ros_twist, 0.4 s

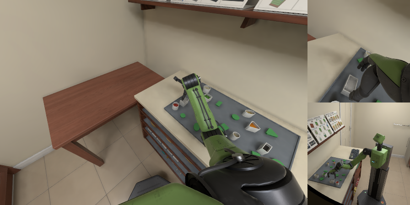R 538 -399 98, 12 4 -99, 42 -91 1, 74, tips 15 2 124, 24 91 125, 6 91 126, -10 40 66. Base. Head -18 48. Camera 125 -25 592, 64 -21 -74, -31 -95 0

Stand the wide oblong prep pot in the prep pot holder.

twist: {linear: {x: 0.004, y: 0.004, z: -0.048}, angular: {x: 0.02, y: -0.01, z: 0.02}}
gripper: {position: 0.074}
thumb: {thumb_x: 0.000, thumb_y: 0.000, thumb_z: 0.000}
index: {index_x: 0.000, index_y: 0.000, index_z: 0.000}
middle: {middle_x: 0.000, middle_y: 0.000, middle_z: 0.000}
ring: {ring_x: 0.000, ring_y: 0.000, ring_z: 0.000}
cmd_vel: {linear: {x: 0.000, y: 0.000}, angular: {z: 0.000}}
head: {pan: 0.00, tilt: 0.00}
